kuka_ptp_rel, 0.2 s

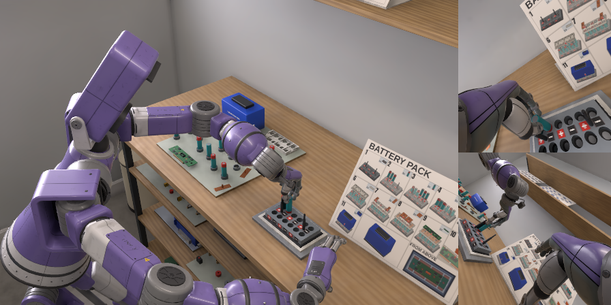R joints 111 54 -108 63 17 47 51, 657 -246 151, 56 48 -68, 21 71 68, 96, tips 15 -12 123, 21 106 124, 4 106 125, -13 107 122. L joints 108 16 -89 77 47 -100 102, 613 86 97, -3 5 -100, -72 -70 -2, 10, tips 15 -33 124, 24 -59 125, 6 -58 126, -10 -43 55. Torso joints 437. Base. Camera 367 -1087 1105, 4 82 -57, 100 -8 -3

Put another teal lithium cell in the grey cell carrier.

L: PTP_REL {A1 -0.14, A2 -0.08, A3 -0.95, A4 -0.27, A5 0.18, A6 0.86, A7 0.54}
L: GRIP(0.0)
